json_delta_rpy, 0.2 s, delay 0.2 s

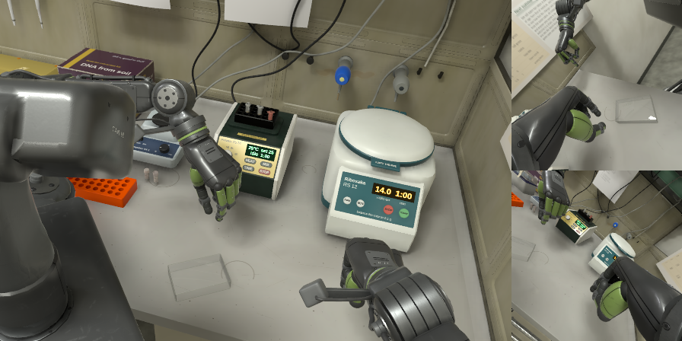R 430 -15 146, 14 24 -96, 54 80 28, 0, tips 21 44 81, 18 48 125, 6 44 74, -10 40 66, -23 39 60. L 329 245 119, 3 -12 -99, -28 95 -13, 5, tips 15 -33 124, 16 -61 126, 7 -44 74, -10 -40 66, -22 -40 59. Camera 50 -281 685, 45 65 -61, 86 -51 9

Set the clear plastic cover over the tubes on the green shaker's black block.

{"right": {"position": {"x": 0.1, "y": -0.5, "z": 0.0}}, "left": {"position": {"x": -18.4, "y": -15.3, "z": -12.8}, "rotation": {"roll": 2.9, "pitch": 0.1, "yaw": -9.5}}}
